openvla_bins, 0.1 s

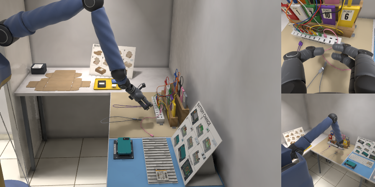R 49 68 1955, 58 50 65, 34 57 -75, 20, tips 0 -22 158, 15 21 160, -15 21 160. Base. Camera 1012, 3 -91 -42

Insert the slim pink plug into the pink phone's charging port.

128 132 120 133 142 162 34 128 128 128 128 128 128 128 128 128 128 128 128
